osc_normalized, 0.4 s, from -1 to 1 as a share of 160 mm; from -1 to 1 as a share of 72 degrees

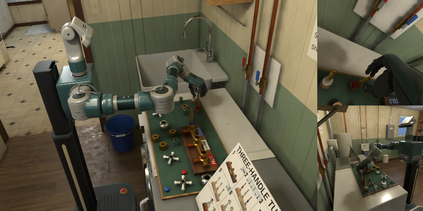R 628 71 123, 7 -3 -100, 94 -33 8, 22, tips 15 28 124, 24 65 126, 6 66 125, -10 40 66, -22 40 59. Base. Camera 296 -1163 903, 8 83 -55, 99 -13 -6

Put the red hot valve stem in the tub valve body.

[0.000, 0.002, -0.270, 0.000, 0.000, 0.000, 0.63, 0.001, 0.003, 0.004, -0.001, -0.010, -0.003, 0.000, -0.010, 0.000, 0.000, 0.000, 0.000, -0.001, -0.006, 0.005, 0.000, 0.000, 0.000]
